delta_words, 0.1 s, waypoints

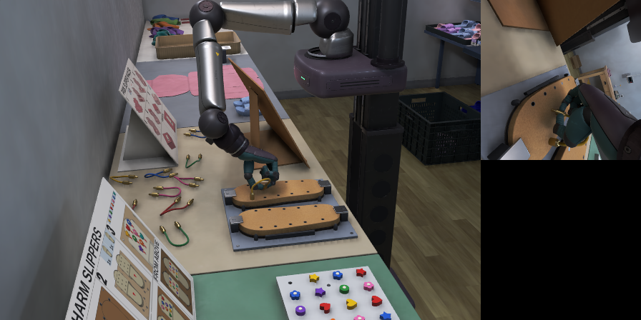R 42 649 1213, 18 93 -33, 87 0 49, 0, tips 18 35 106, 19 55 108, 7 44 68, -10 41 60, -21 40 54. Base. Camera 689, -2 42 91, 100 4 0

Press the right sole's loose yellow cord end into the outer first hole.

R right 0t502515491i504485490m500500497r500501497l500500498 B500500500
